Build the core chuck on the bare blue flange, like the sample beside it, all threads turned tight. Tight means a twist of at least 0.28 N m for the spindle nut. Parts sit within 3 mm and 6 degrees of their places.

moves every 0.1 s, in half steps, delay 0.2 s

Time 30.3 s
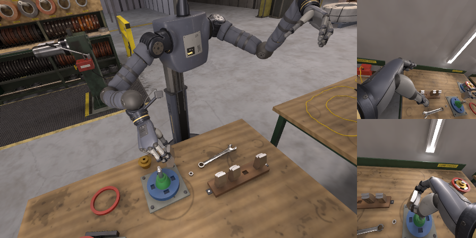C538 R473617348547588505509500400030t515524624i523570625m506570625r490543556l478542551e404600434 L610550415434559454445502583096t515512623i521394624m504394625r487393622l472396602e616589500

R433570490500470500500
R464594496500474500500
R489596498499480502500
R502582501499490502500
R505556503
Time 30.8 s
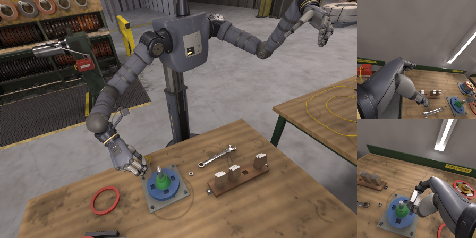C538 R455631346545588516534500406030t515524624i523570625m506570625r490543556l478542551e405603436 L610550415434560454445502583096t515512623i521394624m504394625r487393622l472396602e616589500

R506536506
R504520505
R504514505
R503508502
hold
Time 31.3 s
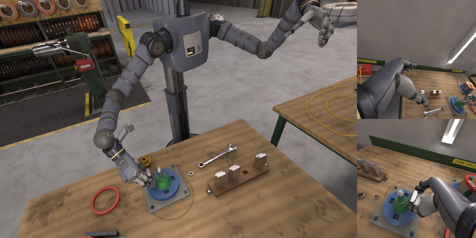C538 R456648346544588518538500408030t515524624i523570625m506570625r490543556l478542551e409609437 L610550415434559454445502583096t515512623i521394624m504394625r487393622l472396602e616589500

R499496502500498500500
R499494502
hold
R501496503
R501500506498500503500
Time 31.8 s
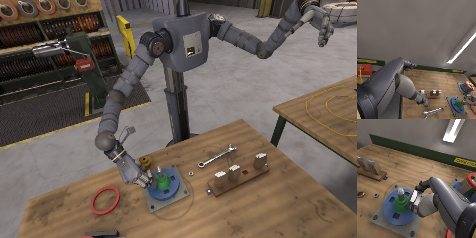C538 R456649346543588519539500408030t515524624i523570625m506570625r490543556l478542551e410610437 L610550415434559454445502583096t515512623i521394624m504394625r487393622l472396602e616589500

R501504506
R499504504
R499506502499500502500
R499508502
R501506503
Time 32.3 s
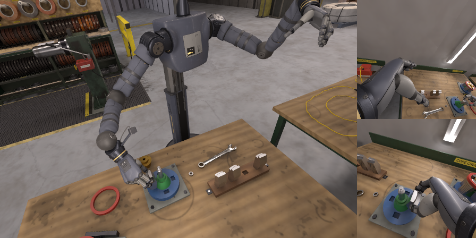C538 R456651347542589518539500408030t515524624i523570625m506570625r490543556l478542551e410610438 L610550415434559454445502583096t515512623i521394624m504394625r487393622l472396602e616589500

R502502501
hold
hold
hold
R499500502t501518495i500492498m499492497
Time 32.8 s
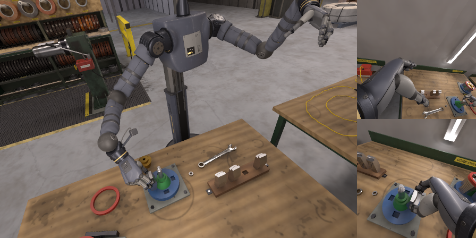C538 R456653347541589517539500408030t515524624i523570625m506570625r490543556l478542551e410611438 L610550415434559454445502583096t515512623i521394624m504394625r487393622l472396602e616589500

Rt500504499i500498499m500498499
R499498502t500499500i500501500m500501500
Rt500498500i499502500m500502500
R499496502t500497500i500503500m500503500
R499496502t500494500i500505500m500505500r500499501l500500501
R500496500t500494500i500506500m500505500r500497503l501498503
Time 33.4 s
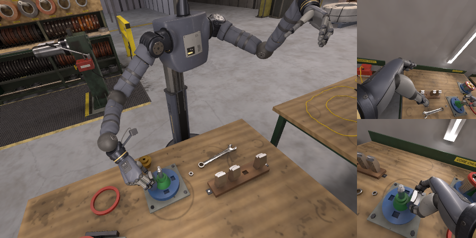C538 R456653347541589517539500408035t515522624i523572625m506572625r490543556l478542551e410611438 L610550415434559454445502583096t515512623i521394624m504394625r487393622l472396602e616589500

R498496499i500502500m500503500r500497504l501497504
R497490498r500499506l500499504
R494480498i501500500r500500504l500499503
R491470496r500499503
R489458495500498500500r500500502l500500502
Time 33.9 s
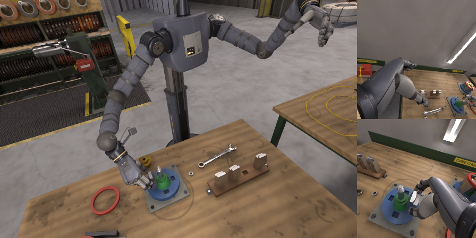C538 R455651346541589517539500408046t515516624i523577625m506577625r490540562l478540556e409609437 L610550415434559454445502583096t515512623i521394624m504394625r487393622l472396602e616589500

R492436495498492503500r500500502
R506422499495484511500r500500502l501500502
R548434510488472518500r500500502
R591460521484462525500
R611486524479454529500l500500501
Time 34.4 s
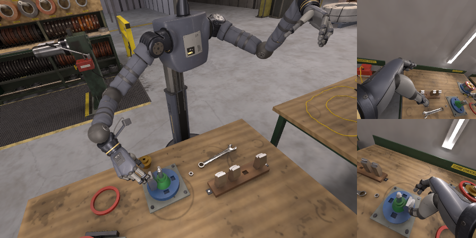C538 R454637345537591518545500410046t515516624i524577625m506577625r490540565l478539558e406603434 L610550415434559454445502583096t515512623i521394624m504394625r487393622l472396602e616589500

R612502525474448529500
R607508526469446525500
R600510527467446521500
R596510529465446518500
R594510528462446514500
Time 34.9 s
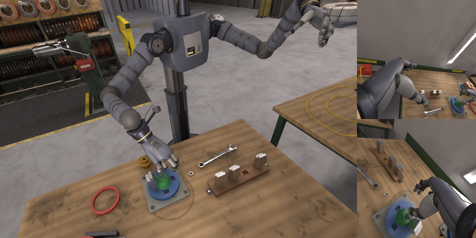C538 R480633351505600507579500438046t515516624i524577625m506577625r490540566l479539560e411598423 L610550415434559454444502583096t515512623i521394624m504394625r487393622l472396602e616589500

R594512528462448511500
R593512529461448508500
R593512529460446503500
R594512528460446500500
R599514528460448495500
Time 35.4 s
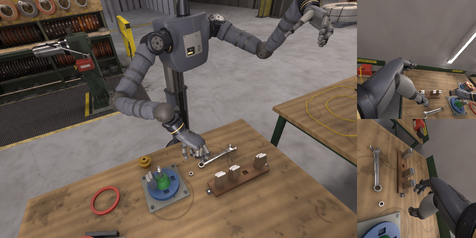C538 R509637357496594467599500490046t515516624i524577625m506577625r490540566l479539560e425605418 L610550415434559454445502583096t515512623i521394624m504394625r487393622l472396602e616589500

R603518529463452490500
R595522523470460490500
R579524513477470492500
R549530498487482494500
R519528489495492497500
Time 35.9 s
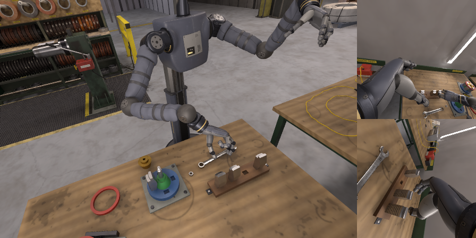C538 R536641362520578441594500533046t515516624i524578625m506577625r490540566l479539560e437613417 L610550415434559454445502583096t515512623i521394624m504394625r487393622l472396602e616589500

R503516492
hold
R499500502
R500500500
R501502498
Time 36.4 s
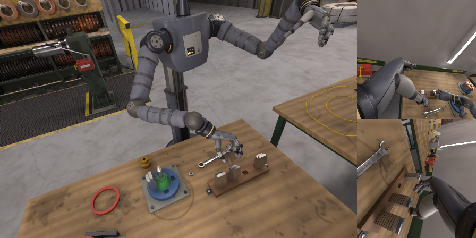C538 R541646360525575439592500538046t515516624i524578625m506577625r490540566l479539560e440614417 L610550415434559454445502583096t515512623i521394624m504394625r487393622l472396602e616589500

R503514492
R505526484500498500500
R508538477
R510544473
R510538478
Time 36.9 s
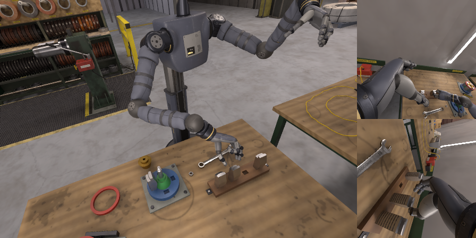C538 R542650358526575440592500539046t515516624i524578625m506577625r490540566l479539560e442615417 L610550415434559454445502583096t515512623i521394624m504394625r487393622l472396602e616589500

R508524488
R503510495
hold
hold
hold
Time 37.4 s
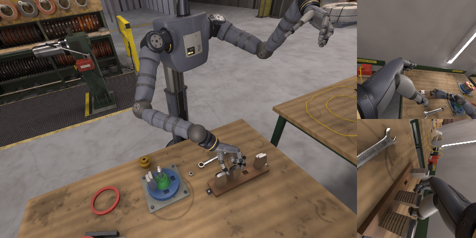C538 R544657354526575440592500539046t515516624i524578625m506577625r490540566l479539560e446616417 L610550415434559454445502583096t515512623i521394624m504394625r487393622l472396602e616589500

Rt500504500i500496500m500496500
Rt500512500i500488500m500488500
Rt500509500i500492500m500492500
Rt501509499i499497500m500496499r500500499l500500499
Rt502520494i499494498m500492496r500500497l500500497
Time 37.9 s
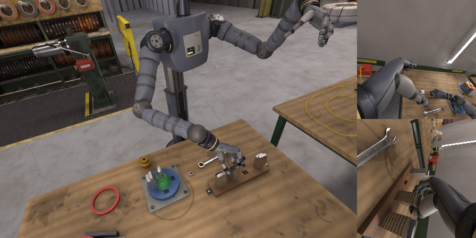C538 R544657354526575440592500539033t515522625i524570625m506570626r490540566l479539560e446616417 L610550415434559454445502583096t515512623i521394624m504394625r487393622l472396602e616589500

Rt503531489i498487496m499486494l501500497
R499498502t503531489i498486496m499485494r500500497
R501486503t503532489i498483496m499483494r500500497l501501498
R500472500r500500497l501501498
R501452498500504500500i499483495m500483494r500500497l500500498
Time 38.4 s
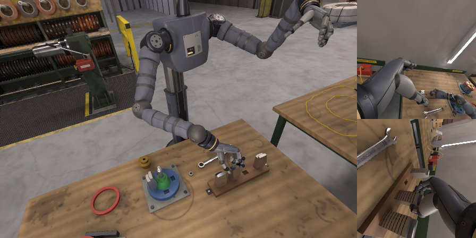C538 R543657354525576440592500539030t516525624i523570625m506570625r490540562l479539556e446616417 L610550415434559454445502583096t515512623i521394624m504394625r487393622l472396602e616589500

R502434501500510500500t501530489i498484495m500484494r500500497l500500498
R501410506500526500500t500528490i498485496m500486495l500500498
R497392505498542499500t500527491i498487496r500501498l500501498e508502498
R476396504498552499500t500526491m499487495
R452420504500560500500t499525492r500501498l500501499
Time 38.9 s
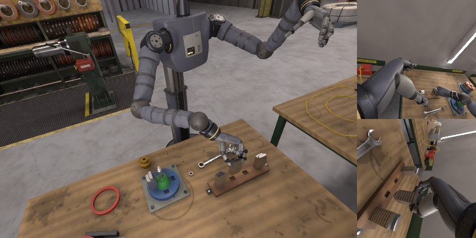C538 R543638354514576436598500522030t516525624i524570625m506570625r490540558l479540553e446614415 L610550415434559454445502583096t515512623i521394624m504394625r487393622l472396602e616589500

R431454503500564500500r499501499l500501499
R420486503498562499500i499487497
R416508500499562502500r500501499
R418518502499562502500
R420522503500562500500
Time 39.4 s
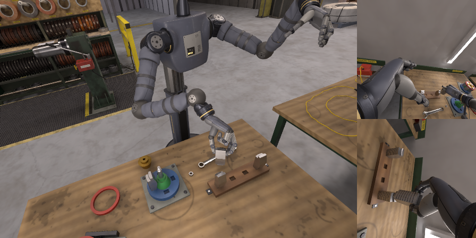C538 R526628354481576437596500471030t516525624i524570625m506570625r490541557l478542551e444617419 L610550415434559454445502583096t515512623i521394624m504394625r487393622l472396602e616589500

R418524502501562503500m500487495r499501499
R409526501501562503500
R402528501501560503500t498524492m500488495
R400530500501554503500
R400534500501546503500
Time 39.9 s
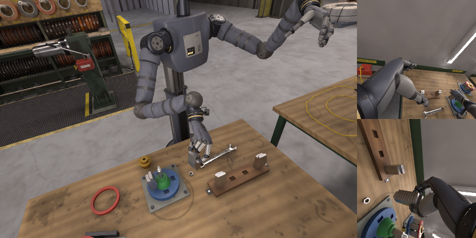C538 R501634355450576458564500423030t516525624i524570625m506570625r490542556l478542551e443623427 L610550415434559454445502583096t515512623i521394624m504394625r487393622l472396602e616589500

R416538500501530503500
R441536500499512502500
R468530501
R487524501t501525492m499486495r500501500
R497520501
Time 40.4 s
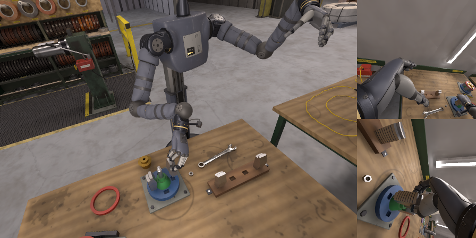C538 R479645356440575474539500408030t514525624i524569625m507570625r489542556l478542551e434626435 L610550415434559454445502583096t515512623i521394624m504394625r487393622l472396602e616589500

R499516502
R499506502
hold
hold
R502496501
